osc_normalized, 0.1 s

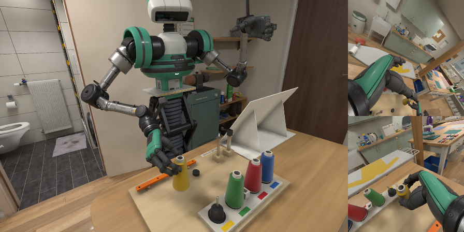R 495 -311 144, 62 45 -64, 59 -81 0, 35, tips 15 20 124, 24 70 126, 7 71 125, -10 42 57, -22 41 51. L 467 24 531, 16 -94 -29, -98 -18 4, 96, tips 15 12 123, 21 -106 124, 4 -106 125, -13 -107 122, -28 -104 102. Base. Camera 842 -545 464, -78 51 -36, 56 83 -5

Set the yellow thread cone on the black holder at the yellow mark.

[0.120, 0.039, 0.058, 0.000, -0.001, 0.011, 0.58, 0.000, 0.000, 0.000, 0.000, 0.000, 0.000, 0.000, 0.000, 0.000, 0.000, 0.000, 0.000, 0.000, 0.000, 0.000, 0.000, 0.000, 0.000, 0.000, 0.000, 0.000, -1.00, 0.000, 0.000, 0.000, 0.000, 0.000, 0.000, 0.000, 0.000, 0.000, 0.000, 0.000, 0.000, 0.000, 0.000, 0.000, 0.000, 0.000, 0.000]
